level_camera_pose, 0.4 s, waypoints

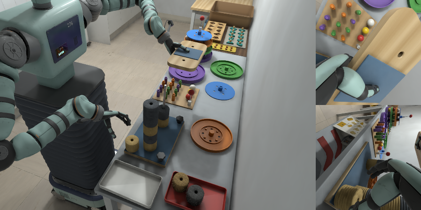R -125 691 609, 54 76 -36, 56 0 83, 72, tips 13 -3 104, 18 82 105, 4 82 105. L 157 492 912, 88 0 -47, 0 -100 0, 15, tips 12 -26 104, 19 -53 105, 3 -53 105. Base. Camera 787, 3 67 74, 100 -4 0
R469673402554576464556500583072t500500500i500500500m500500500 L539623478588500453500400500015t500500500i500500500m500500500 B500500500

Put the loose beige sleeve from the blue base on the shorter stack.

R477681396554576464556500583074t500501500i500499500m500499500 L539623478588500453500400500001t501486495i499511497m500507497
